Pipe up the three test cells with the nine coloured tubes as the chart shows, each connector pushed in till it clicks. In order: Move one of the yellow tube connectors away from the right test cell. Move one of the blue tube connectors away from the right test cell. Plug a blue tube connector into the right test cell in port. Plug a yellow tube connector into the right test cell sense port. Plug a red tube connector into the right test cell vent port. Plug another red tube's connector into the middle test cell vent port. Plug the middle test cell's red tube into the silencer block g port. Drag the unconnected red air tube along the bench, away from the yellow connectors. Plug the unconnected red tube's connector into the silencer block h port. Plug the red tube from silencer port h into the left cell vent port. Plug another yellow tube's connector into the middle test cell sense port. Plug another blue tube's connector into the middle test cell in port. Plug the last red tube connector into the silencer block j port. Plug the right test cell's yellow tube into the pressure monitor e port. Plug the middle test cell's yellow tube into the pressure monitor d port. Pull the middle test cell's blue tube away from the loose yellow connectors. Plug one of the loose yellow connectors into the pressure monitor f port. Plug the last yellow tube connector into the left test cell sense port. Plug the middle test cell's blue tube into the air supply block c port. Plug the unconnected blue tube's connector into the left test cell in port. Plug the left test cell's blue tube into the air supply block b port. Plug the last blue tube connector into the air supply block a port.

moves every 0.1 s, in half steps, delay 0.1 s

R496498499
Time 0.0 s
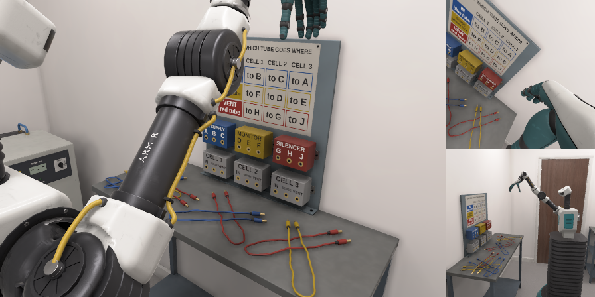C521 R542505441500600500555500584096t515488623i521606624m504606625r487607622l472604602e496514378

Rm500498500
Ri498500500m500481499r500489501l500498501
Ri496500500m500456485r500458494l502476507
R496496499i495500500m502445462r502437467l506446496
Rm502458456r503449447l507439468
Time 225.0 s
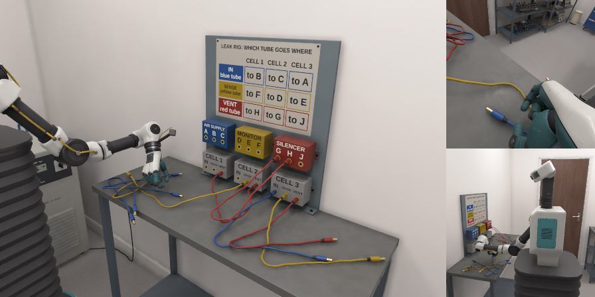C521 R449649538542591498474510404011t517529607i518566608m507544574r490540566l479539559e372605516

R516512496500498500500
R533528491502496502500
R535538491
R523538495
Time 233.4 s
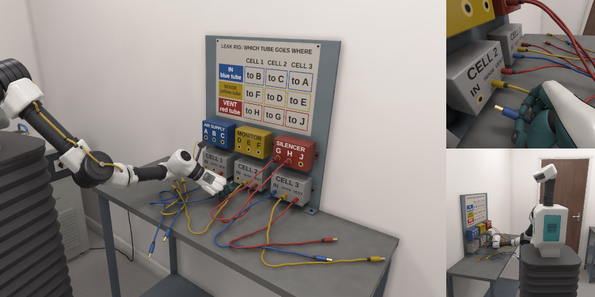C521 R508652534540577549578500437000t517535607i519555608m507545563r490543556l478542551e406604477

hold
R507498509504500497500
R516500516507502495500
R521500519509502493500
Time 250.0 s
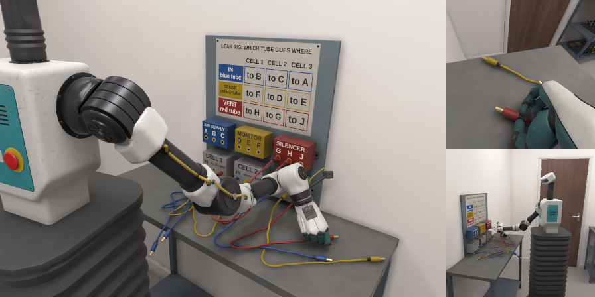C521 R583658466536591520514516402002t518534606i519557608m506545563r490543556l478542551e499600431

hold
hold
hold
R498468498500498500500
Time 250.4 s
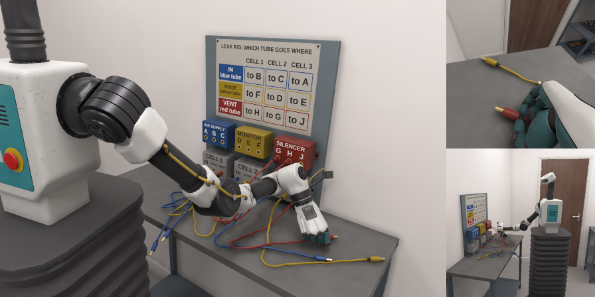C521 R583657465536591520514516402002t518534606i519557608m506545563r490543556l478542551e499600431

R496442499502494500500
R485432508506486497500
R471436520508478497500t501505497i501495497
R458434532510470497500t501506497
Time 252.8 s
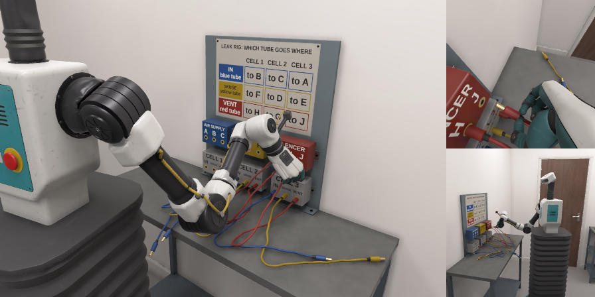C521 R559618497508581558574534442002t518534607i518557608m506545563r490543556l478542551e492606426

R508496517496496503500
hold
hold
hold
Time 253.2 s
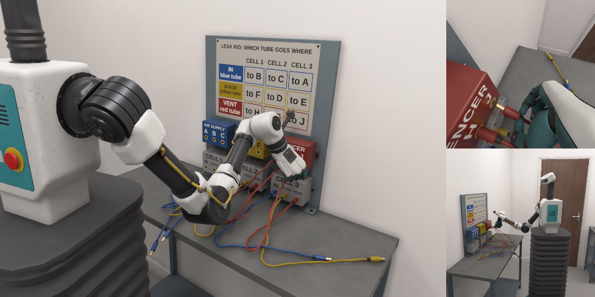C521 R561618499506582557575534443002t518534607i518557608m506545563r490543556l478542551e493605429

hold
hold
R503496504
R507496507
R507494509
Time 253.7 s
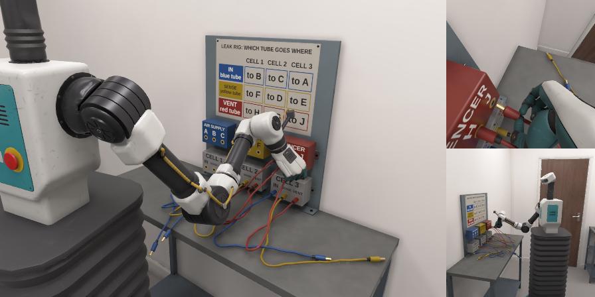C521 R561618499506582557575534443002t518534607i518557608m506545563r490543556l478542551e494604430

R505494507
R503490504494498503500
R502486502489498508500
R502480500484494512500t500504499i501497499r500499501l500500501
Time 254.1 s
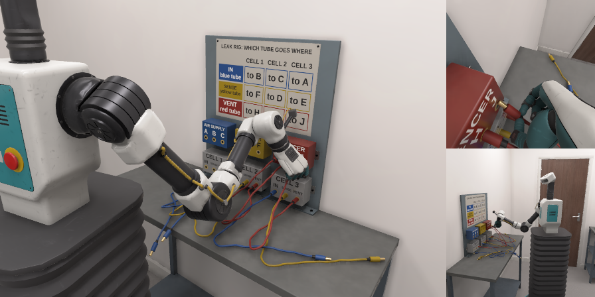C521 R563617501505584555575534442000t518535606i519556607m506545563r490543556l478542551e495602433

R500480498482492515500i501496498
R500484498487494510500
R502488498t501504498i501495497r500501499
R502490500502500500500t501503498i501496498m500500499l501500499
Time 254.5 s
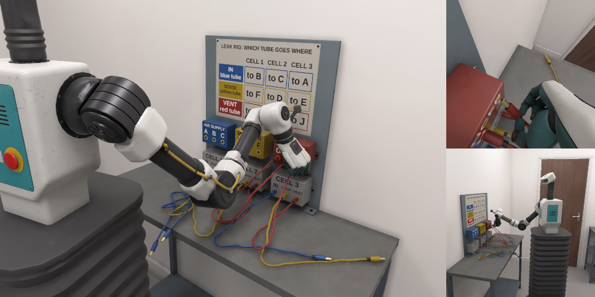C521 R563614500496589546574534442000t518536606i519556607m506545563r490542557l478542552e498597437

R502490500i500497498
Rm500499500l501500500
R498496500m500500501r499500500
Ri501496499
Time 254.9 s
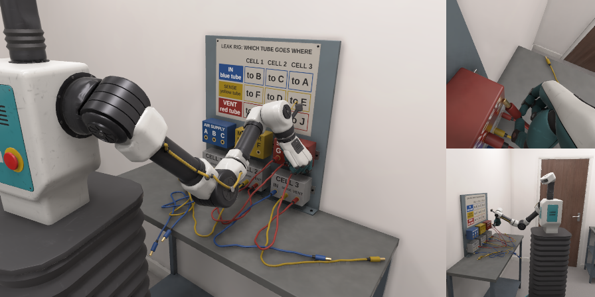C521 R564614500496588547574534442000t518536606i519556607m506545563r490543556l479542551e498597437

hold
hold
hold
R491504495496500503500
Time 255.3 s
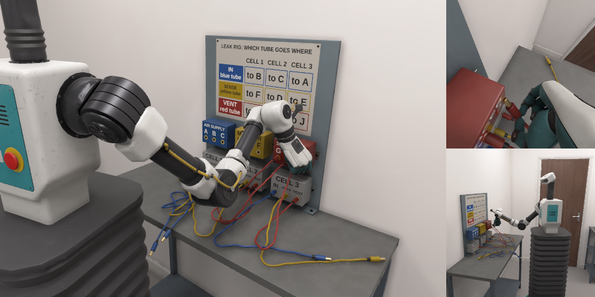C521 R564614500496588547574534442000t518536606i519555608m506545564r490543556l478542551e498597437

R485512494491498507500
R483520494485494510500
R485522496484492512500
R486522498484494512500t500504499i500496497
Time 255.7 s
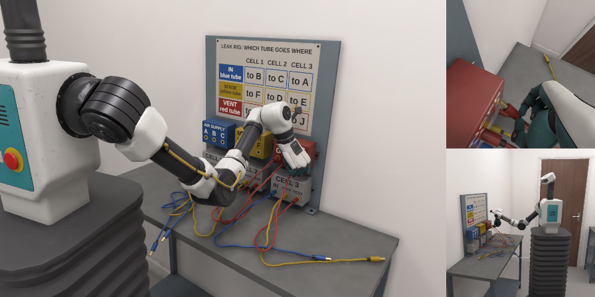C521 R561617499490591541574534442000t518536606i519555608m506545564r489543556l478542551e497596439

R488516500487496510500
R492508499491498507500
R496500499496498503500
R496496499
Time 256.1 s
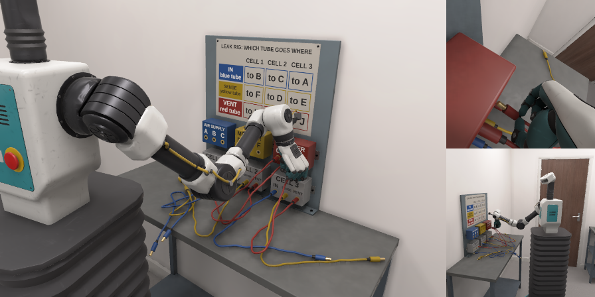C521 R560621499483593533573534441000t518536606i519555608m506545564r489543556l478542551e497595442

hold
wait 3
R498498498
hold
hold
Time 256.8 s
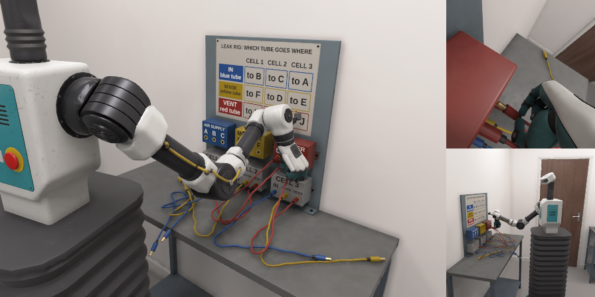C521 R560621499483593533573534441000t518536606i519555608m506545564r489543556l478542551e497595442

hold
R501496494
R505494491
R505494495
R504494501
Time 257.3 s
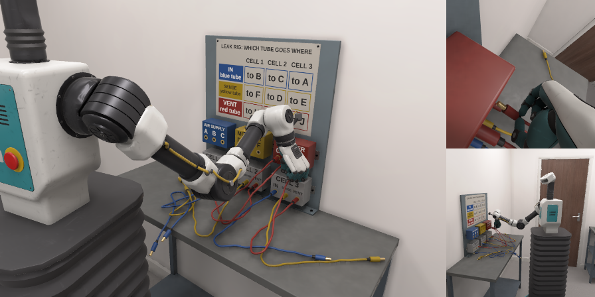C521 R560621498483593533573534441000t518536606i519555608m506545564r489543556l478542551e498595441

R503494506
R501492506500502500500
R495488509501514508500
R491486509500522514500
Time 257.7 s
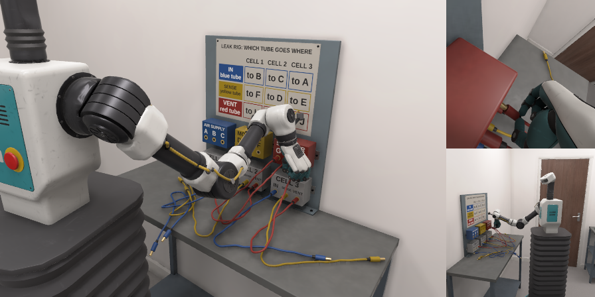C521 R561621499483593533572534440000t518536606i519555608m506545564r489543556l478542551e499593443

R493486507500518512500t501505498i501495498
R496488501501508504500i501496498
R499484494506504497500
R501476490509504493500i501495498
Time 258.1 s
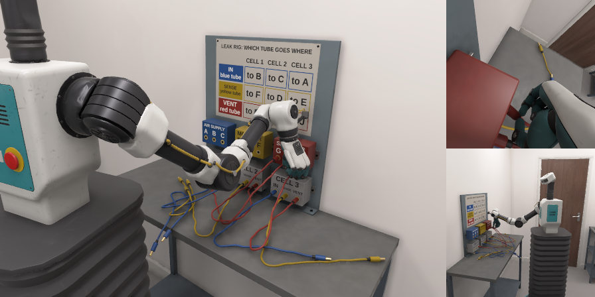C521 R561618500481591536564539434000t518536607i519555608m506545564r489543556l478542551e500590445

R505472489513506490500
R507474491513506490500t500504498i500496498
R503482495t500504498i500496498
Rt500505498i501496498m500500499
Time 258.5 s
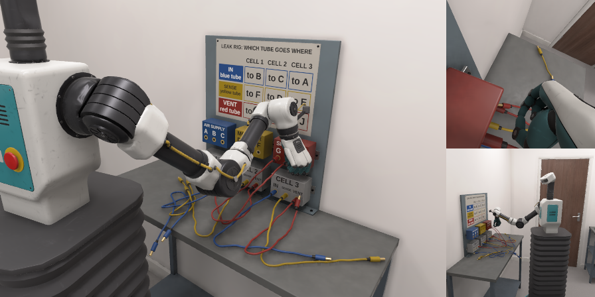C521 R562614499488589543564541434000t518540605i519552606m506545564r489543556l478542551e501593441

Rt501506497i501495497
R498498500500500498500t501507497i501494497
R498496498t501508496i501493496
Rt501505498i501495498m500501499r500501498l500500499
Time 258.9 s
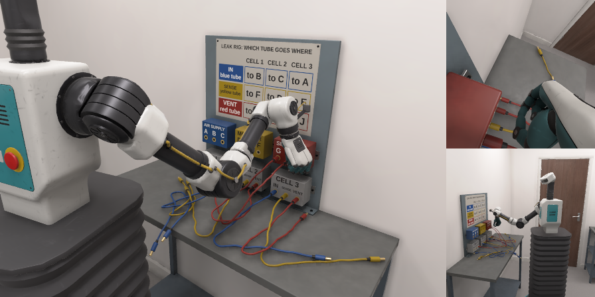C521 R563614499489589544564540434000t518541605i519551606m507545563r489543556l478542551e500593441

Rt500500499i500499500m500501498l499501498
Ri499500500m500500501r500499500l501500500
R505504479501496496500t500499500i500501500m500499503r500498502l500499501
R515514449505490489500t500495501i499507501m500499506r500499504l501498504
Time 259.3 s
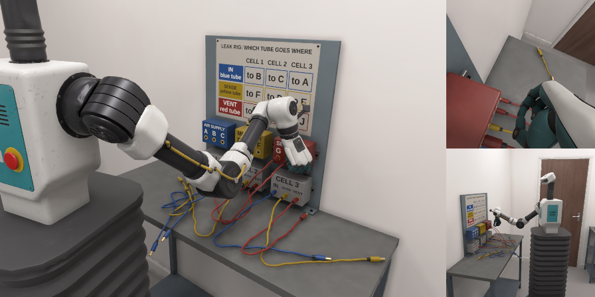C521 R563614499489589544564540435000t518539605i520551607m507546562r490543555l478542550e501594439

R518538427506484483500t500490502i499513501m500498508r500497506l501497506
R511564422507480481500t500490501i498513501m500499506r500499505l501498507
R508584442509478479500m500500506
R513590474511478478500i499502500m500500504r500500502l500500503
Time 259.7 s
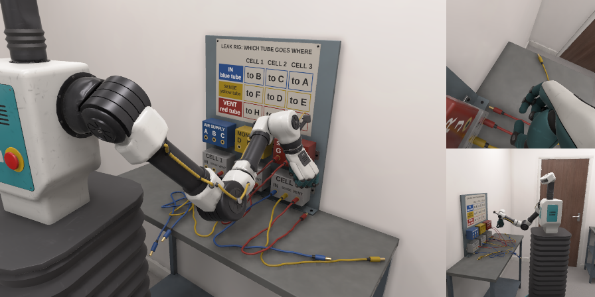C521 R566624485494588546576534444009t518530607i518564608m507544571r490541562l479539557e502604416

R516588502511478478500r500500502
R518584516511480480500r500500502
R511576521510484484500r500500502
R502564518507490489500r500500502
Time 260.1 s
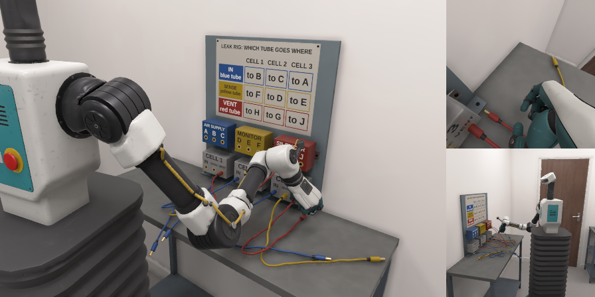C521 R570642486498585552587527459011t518529607i518565608m507543574r490541564l478539559e497608409

R495544511505496493500
R495518505
R496500501502500498500
R498496500
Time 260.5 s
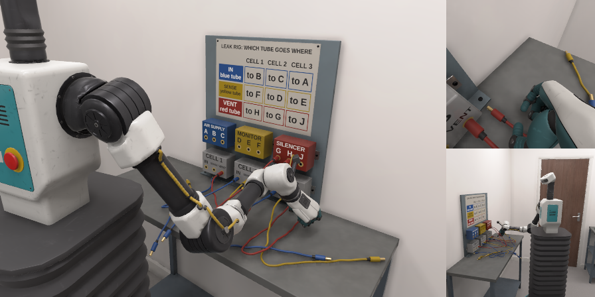C521 R570650488500584555589525462011t518529607i518565608m507543574r490541565l478539559e494610409

hold
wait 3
R498496502
hold
R498496500
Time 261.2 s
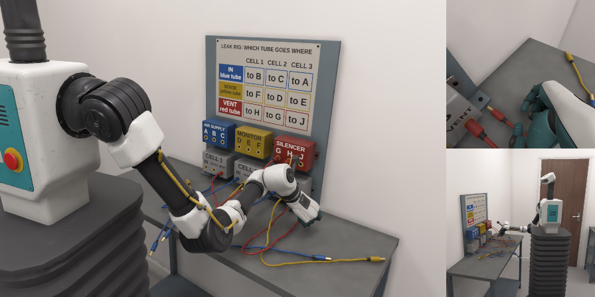C521 R570650488500584555590524463011t518529607i518565608m507543574r490541566l478539559e494610409

hold
hold
R504504501501494490500
R511514507501488482500
R508526529502490484500
